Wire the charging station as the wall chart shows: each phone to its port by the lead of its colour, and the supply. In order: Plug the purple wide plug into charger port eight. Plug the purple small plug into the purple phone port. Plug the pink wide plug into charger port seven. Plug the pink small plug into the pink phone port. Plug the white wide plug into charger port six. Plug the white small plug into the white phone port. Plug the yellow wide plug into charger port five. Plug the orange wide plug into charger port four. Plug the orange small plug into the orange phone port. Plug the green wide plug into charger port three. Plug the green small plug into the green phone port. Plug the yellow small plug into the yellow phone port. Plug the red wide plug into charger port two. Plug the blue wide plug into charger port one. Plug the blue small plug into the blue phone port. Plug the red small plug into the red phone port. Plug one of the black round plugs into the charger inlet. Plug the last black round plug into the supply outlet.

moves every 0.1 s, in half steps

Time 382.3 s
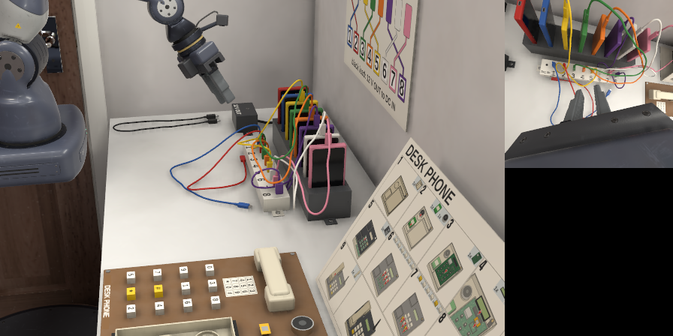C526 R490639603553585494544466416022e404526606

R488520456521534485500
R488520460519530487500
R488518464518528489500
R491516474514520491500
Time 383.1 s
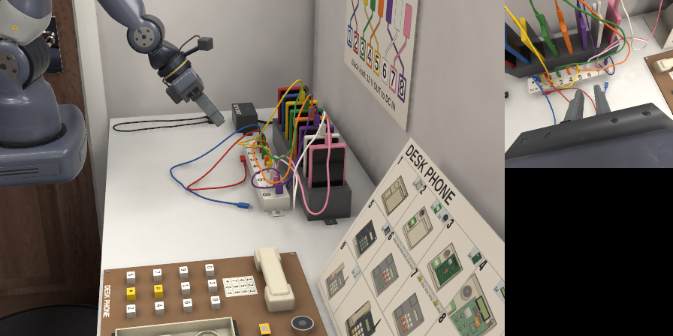C526 R486646591561578492510482402022e408527602

R495520468510526490500
R498530456513532487500
R504542448517538485500
R514552445517540483500
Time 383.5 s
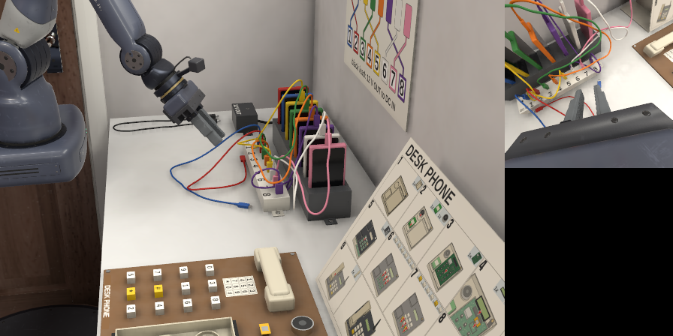C526 R487654582566574484484493402022e417531598

R528562449511536485500
R538564456508526490500
R541554472504512496500
R533540484502504500500
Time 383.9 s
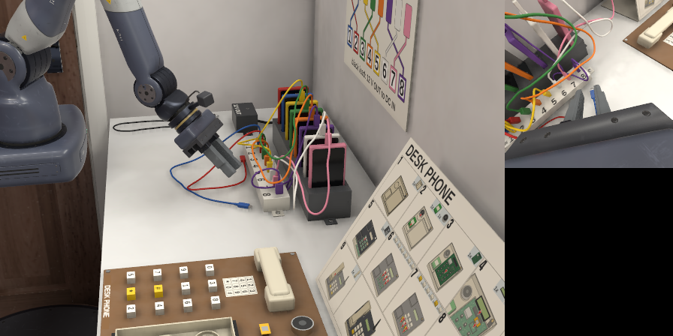C526 R495667574567571478468500405022e435542592

R522524491
R512512495
hold
hold
hold
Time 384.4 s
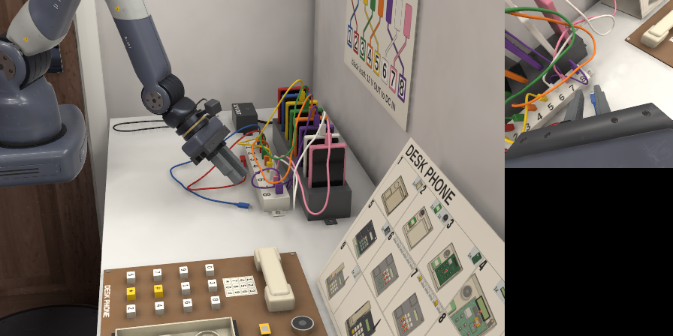C526 R498669573567571478468500405022e439545591

hold
hold
R500500502
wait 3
R498508500
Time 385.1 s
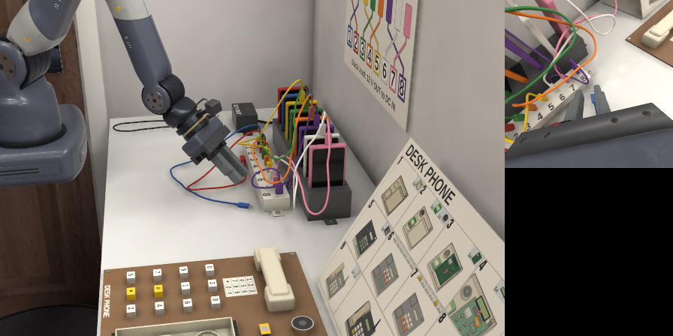C526 R498669573567571478468500405022e439545591

R498520500
R498532500500502500500
R500540502500504500500
R500542502500504498500
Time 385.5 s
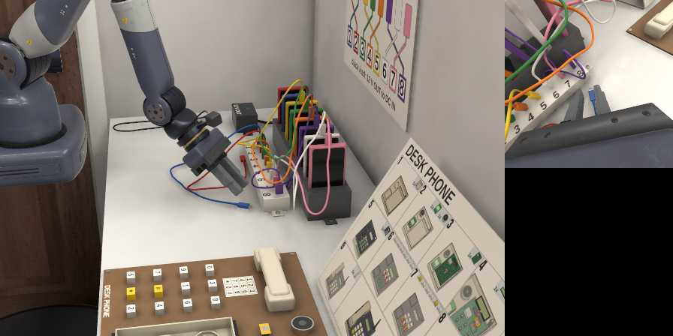C526 R498677573567571476467500406022e445551591

R500540500
R498532498500502500500
R498524500
R498518500
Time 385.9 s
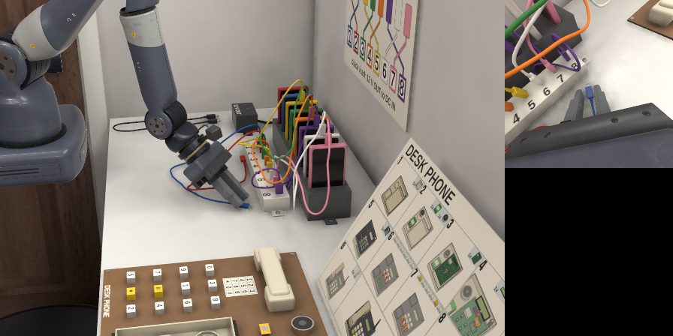C526 R498684573566571476465500406022e451558590

R498510500
hold
hold
R498504500500500500478
hold
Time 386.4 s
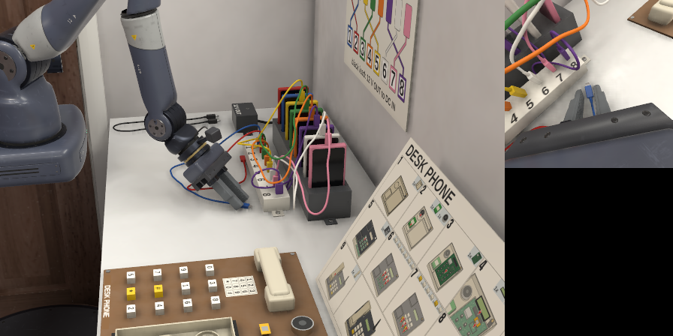C526 R498684573567570475465500406019e452559590

hold
hold
hold
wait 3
R490496498
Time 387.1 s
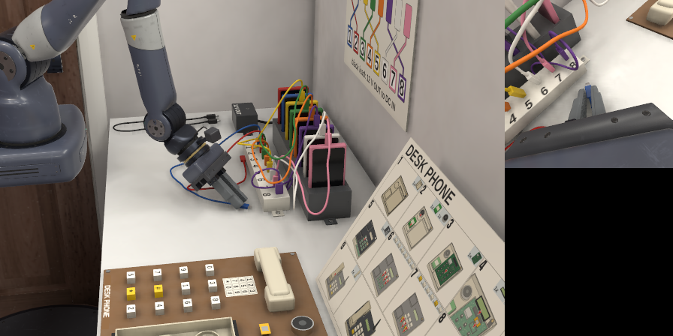C526 R497684573567570475465500406011e452559590

R476486493502500502500
R451464482500502506500
R429446477498502510500
R415430480497494516500
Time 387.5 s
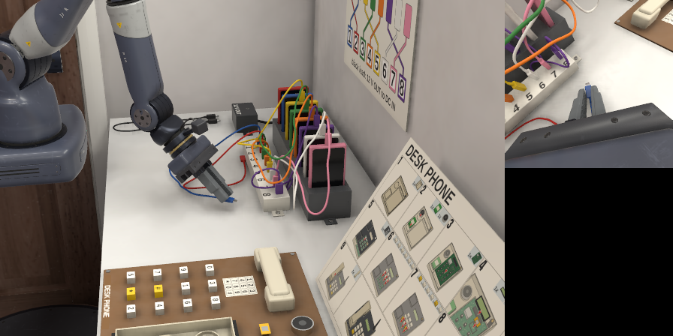C526 R490679571565572475465499406011e444550587

R415424490495484524500
R428424503491476526500
R447434518489468525500
R469448531489466521500
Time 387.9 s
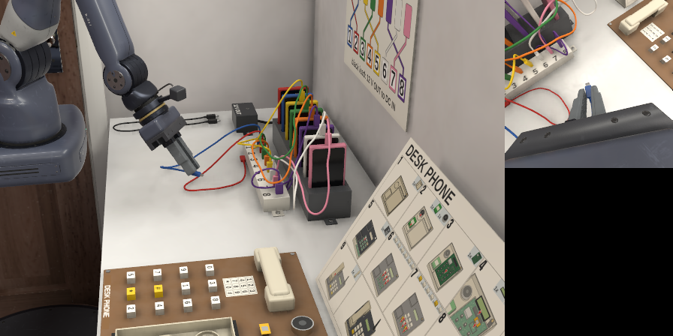C526 R472662571554582480482488402011e419533591

R488460537489468517500
R500470542489468515500
R506476542491468512500
R510480542491468512500
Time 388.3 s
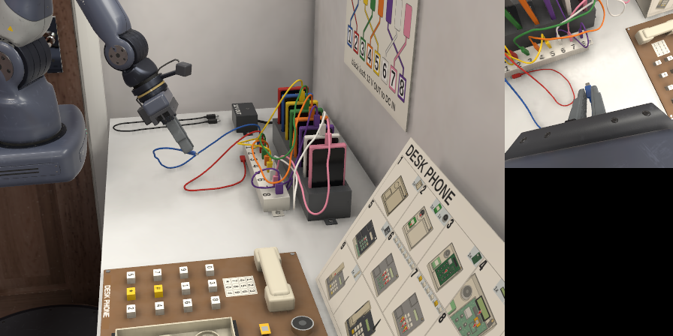C526 R471655578549586485505480402011e409528598

R514482541489466513500
R514486545489466515500
R516486547489464517500
R514484549485462517500
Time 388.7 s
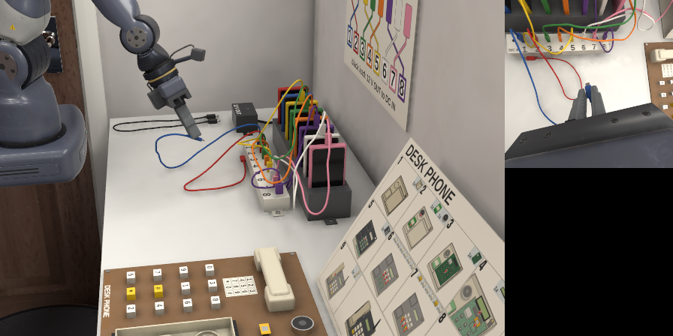C526 R474651588542590489535473411011e406526602

R516482553483458519500
R519480555481454521500
R521478559479452523500
R519476561475452523500
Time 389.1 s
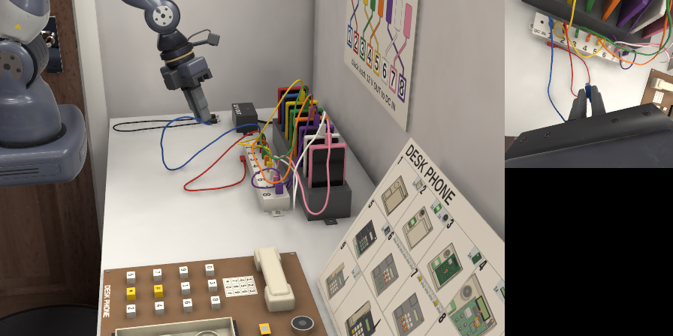C526 R478647600532594488567469433011e406526606

R519478559473452523500
R521476559471452523500
R523476559471456523500
R527476559469458523500
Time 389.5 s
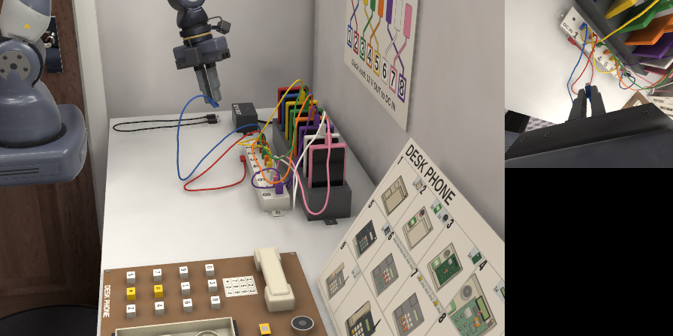C526 R482642611522595478588471463011e410528613

R533476561465458524500
R541476558463462524500
R549476560459464524500
R559480557457470524500
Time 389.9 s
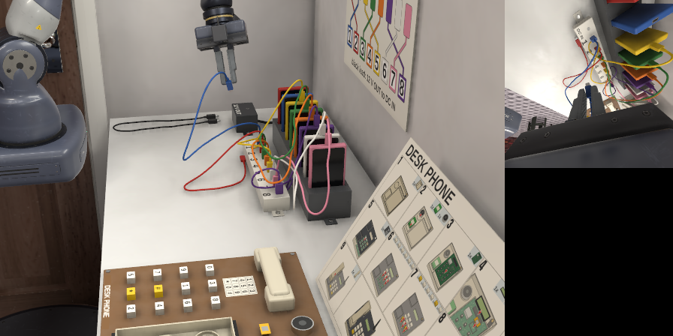C526 R492636626514588455599486503011e422535625

R571482555455476524500
R585486556461484518500
R593492556468492509500
R590504548482498501500
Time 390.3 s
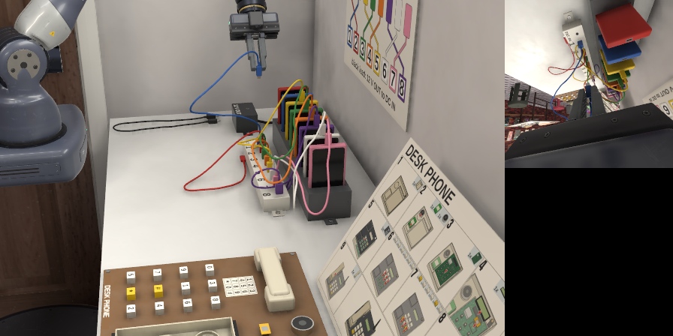C526 R507633638510575434599502517011e439553641

R582514536494500492500
R567522521
R550526508
R534522498
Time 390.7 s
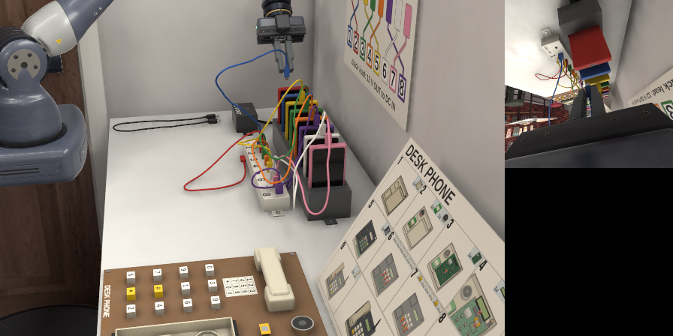C526 R525637646511570430599501517011e449568646

R518512497
R508504496
hold
hold
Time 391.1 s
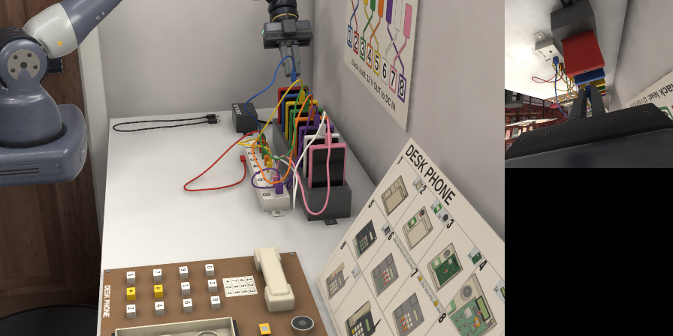C526 R527639646512571430599500517011e450571647

R498498498
hold
hold
hold
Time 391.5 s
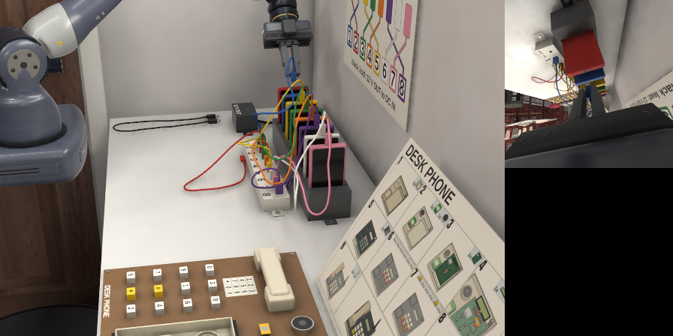C526 R527639646512571430599500517011e450571647

hold
R498498496
hold
hold
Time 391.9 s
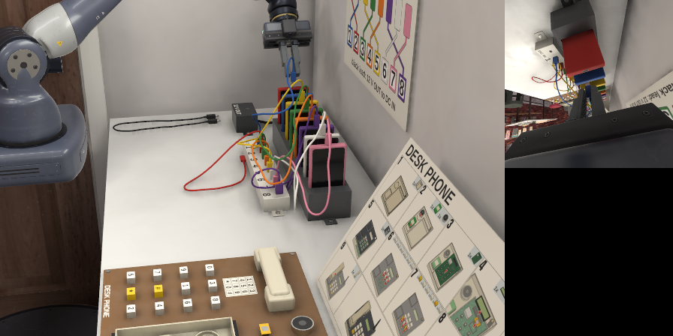C526 R527639645512571430599500517011e450571646

hold
hold
R500498496
R500500492
R501500488
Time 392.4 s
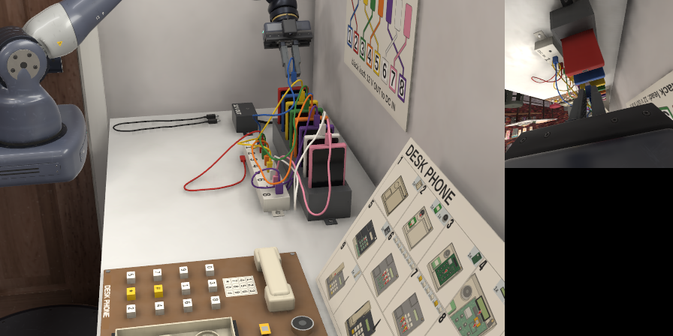C526 R527639645512571430599500517011e451571646

R501498488
R501498488
R501500488500502498500
R501500488
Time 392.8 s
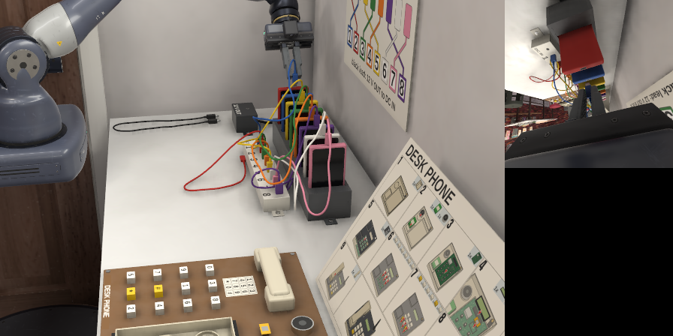C526 R528639643512571430599500516011e451571645

R501500488500500500500
R501500488
R501500488
R501500488
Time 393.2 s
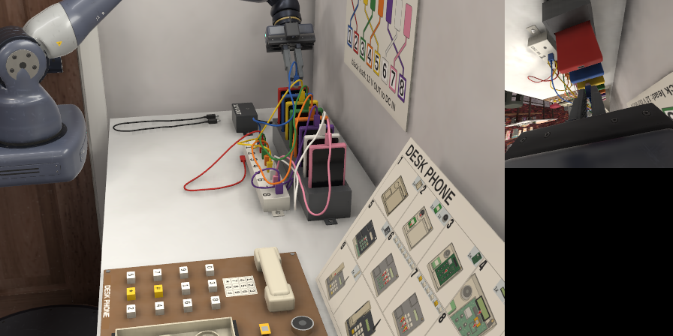C526 R529640640512570430599500516011e451570644

R501502488
R500506490
R500508494
R500510496
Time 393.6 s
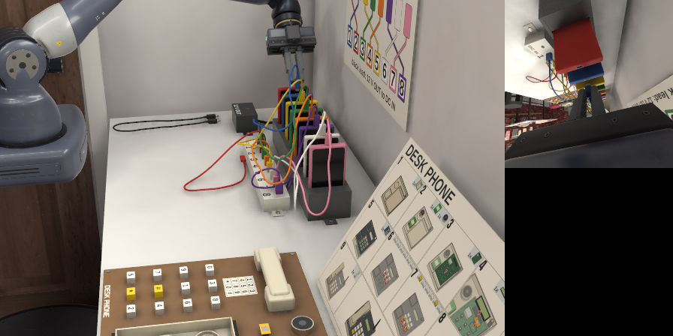C526 R529641639512570430599500516011e452571643

R500510496
R498508498
R498508498
R498512498
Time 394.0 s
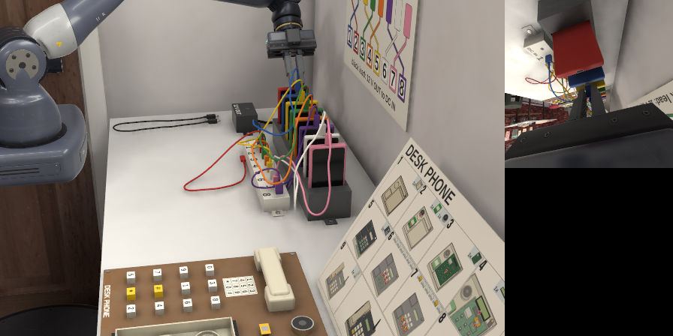C526 R529643639512570430599499516011e452571644

R498514498
R498518498
R498520496
R498522496
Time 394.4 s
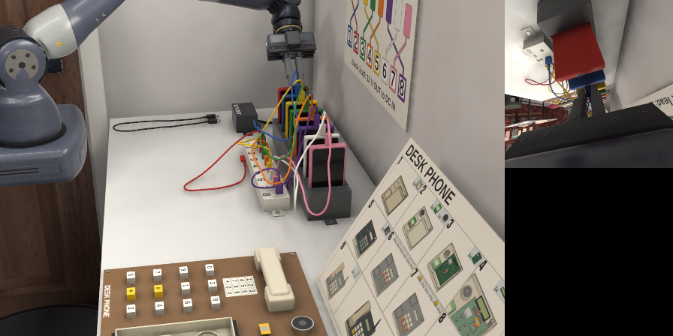C526 R529644639512570429599499516011e453572644

hold
hold
hold
R500508496502502500500
